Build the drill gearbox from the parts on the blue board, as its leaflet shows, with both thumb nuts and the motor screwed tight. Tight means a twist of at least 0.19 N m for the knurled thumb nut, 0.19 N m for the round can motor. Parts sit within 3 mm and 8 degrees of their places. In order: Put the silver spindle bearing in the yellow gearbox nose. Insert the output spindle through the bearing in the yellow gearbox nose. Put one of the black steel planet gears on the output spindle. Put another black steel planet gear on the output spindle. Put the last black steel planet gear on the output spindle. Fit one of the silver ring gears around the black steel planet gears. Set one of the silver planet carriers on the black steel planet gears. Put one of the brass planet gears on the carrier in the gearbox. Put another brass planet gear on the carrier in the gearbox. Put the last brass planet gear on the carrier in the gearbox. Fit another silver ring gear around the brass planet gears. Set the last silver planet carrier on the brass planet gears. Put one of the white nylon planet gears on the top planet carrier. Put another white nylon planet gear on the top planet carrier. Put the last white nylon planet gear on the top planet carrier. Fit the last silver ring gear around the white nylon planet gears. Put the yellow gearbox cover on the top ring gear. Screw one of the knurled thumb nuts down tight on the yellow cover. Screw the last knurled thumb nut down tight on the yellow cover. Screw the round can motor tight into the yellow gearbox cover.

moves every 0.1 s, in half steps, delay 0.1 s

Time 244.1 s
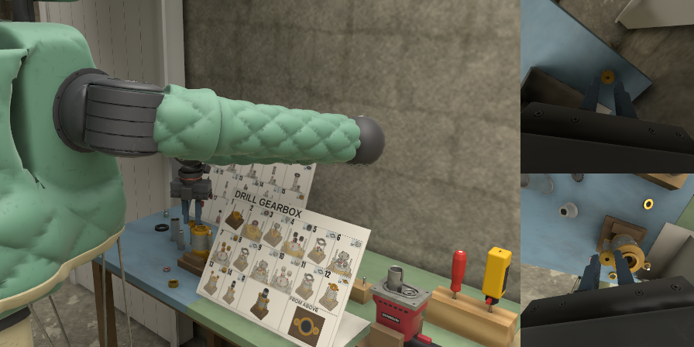C518 R454655610500600499596499472024e558574545 L446678732500600500531500595024e336587677

R501498497500608500500e498540485
R501498497502608499500
R501498497502602499500
R501498497500566500500
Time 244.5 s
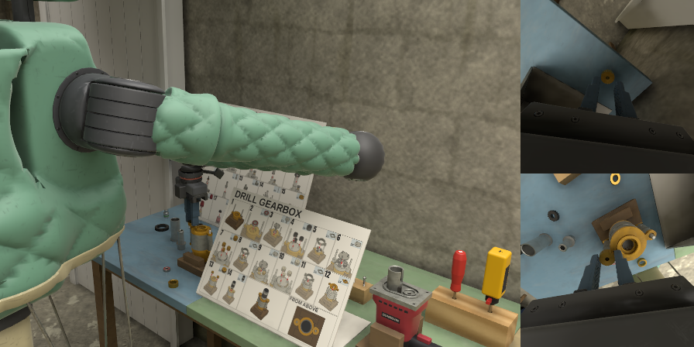C518 R454655610500600499551499414025e557582542 L446678732500600500531500595024e336587677

R501498497500530500500
hold
hold
R500498496500500500510 L501496497500500500516
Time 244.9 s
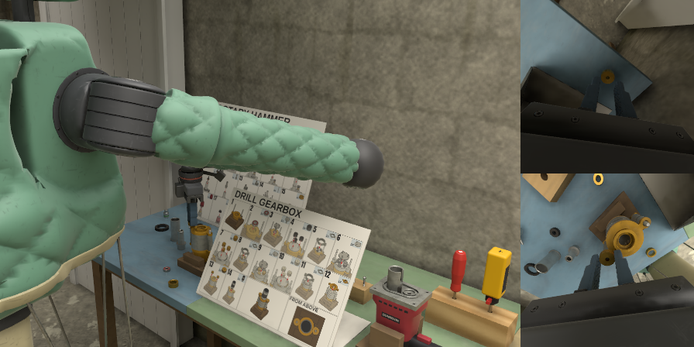C518 R454655610500600499532499405024e557586540 L446678732500600500531500595024e336587677

hold
hold
hold
R499494498
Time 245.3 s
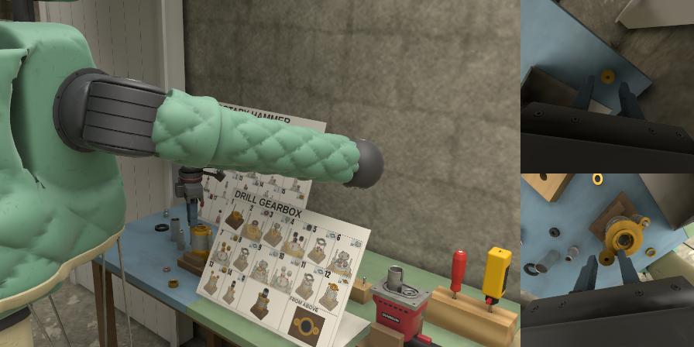C518 R454655610500600499531499405034e557586540 L446678731500600500531500595040e336587677

R501470497e503482505 L499496498500510500500
R503440498e508468505 L499496498500522500500
R510410497e514452501 L501496497500532500500
R516392492e517444494 L501496497500538500500
